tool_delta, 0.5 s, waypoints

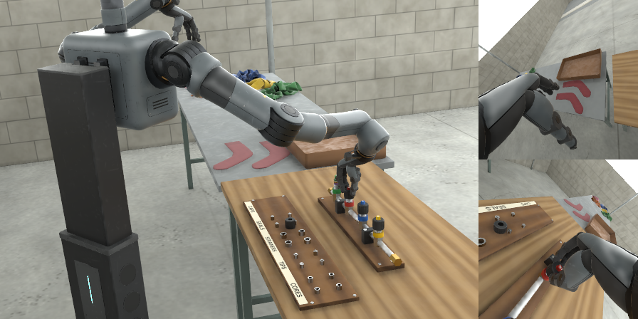R 290 735 1720, 0 100 -1, -43 1 90, 23, tips 16 26 123, 25 65 125, 6 65 124, -13 42 57. L -218 310 2185, 0 100 0, -61 0 -79, 96, tips 17 13 122, 29 -106 123, 6 -107 125, -18 -107 121. Base. Camera 841, -2 34 94, 100 7 0

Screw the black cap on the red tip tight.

R499501500500500609486t502519495i499490497m500491496r500500500 L500500500 B500500500
